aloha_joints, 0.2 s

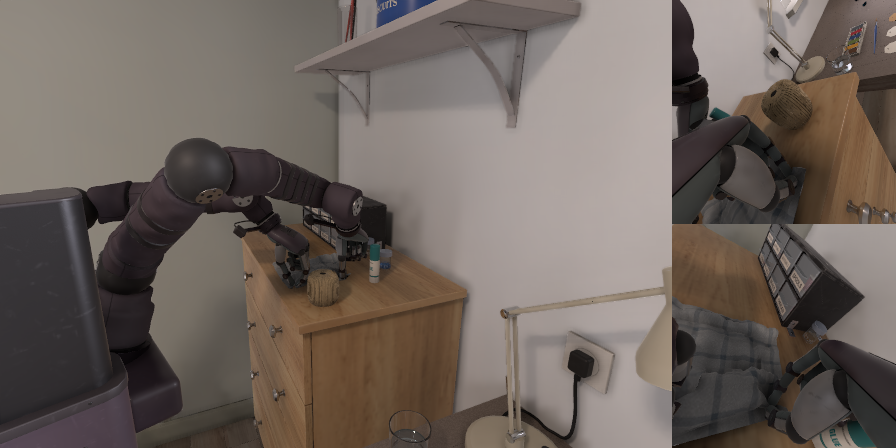R joints 9 -51 -68 115 -42 36 -17, -69 -694 15, 3 2 -100, 57 -82 0, 0, tips 19 30 140, 22 43 140, 7 36 67, -9 36 58, -23 35 52. L joints -67 88 69 59 -56 53 -28, -26 -552 15, 7 -10 -99, 82 57 0, 0, tips 15 -40 139, 15 -55 140, 7 -35 77, -9 -32 67, -22 -33 60. Torso joints 497. Camera -785 -61 410, 74 -62 -26, -64 -77 0
[-1.178, 1.539, 1.205, 1.024, -0.977, 0.933, -0.496, 0.00, 0.015, -0.040, 0.139, 0.015, -0.055, 0.140, 0.007, -0.035, 0.077, -0.009, -0.032, 0.067, -0.022, -0.033, 0.060, 0.156, -0.889, -1.185, 2.002, -0.732, 0.627, -0.294, 0.00, 0.019, 0.030, 0.140, 0.022, 0.043, 0.140, 0.007, 0.036, 0.067, -0.009, 0.036, 0.058, -0.023, 0.035, 0.052, 0.497]

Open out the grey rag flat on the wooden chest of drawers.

[-1.169, 1.533, 1.200, 1.042, -0.977, 0.930, -0.490, 0.00, 0.016, -0.054, 0.134, 0.017, -0.038, 0.134, 0.007, -0.035, 0.073, -0.009, -0.033, 0.063, -0.022, -0.033, 0.058, 0.150, -0.889, -1.192, 2.000, -0.734, 0.623, -0.295, 0.00, 0.017, 0.047, 0.135, 0.019, 0.030, 0.133, 0.007, 0.038, 0.066, -0.009, 0.037, 0.057, -0.024, 0.035, 0.052, 0.497]
